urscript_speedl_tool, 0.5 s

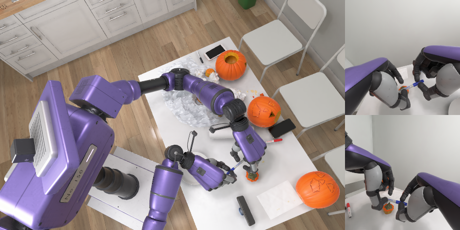R 83 1337 232, 62 78 11, 54 -31 -78, 0, tips 29 64 196, 32 94 199, 12 79 110, -18 75 98, -39 74 89. L 142 1335 270, -14 96 -24, -63 10 77, 11, tips 29 -55 195, 30 -110 199, 11 -76 129, -17 -70 116, -37 -69 104. Camera 1489, -16 91 40, 99 17 0

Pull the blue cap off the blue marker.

speedl(in_tool([0.000, 0.000, 0.000, 0.00, 0.00, 0.00]), a=5) # right
rq_move(255) # right
set_thumb([0.000, 0.000, 0.000]) # right
set_index([0.000, 0.000, 0.000]) # right
set_middle([0.000, 0.000, 0.000]) # right
set_ring([0.000, 0.000, 0.000]) # right
set_little([0.000, 0.000, 0.000]) # right
speedl(in_tool([0.011, 0.005, 0.011, -0.01, 0.04, 0.04]), a=5) # left
rq_move(239) # left
set_thumb([-0.001, -0.002, 0.000]) # left
set_index([0.000, 0.000, 0.000]) # left
set_middle([0.000, 0.000, 0.000]) # left
set_ring([0.000, 0.000, 0.000]) # left
set_little([0.000, 0.000, 0.000]) # left
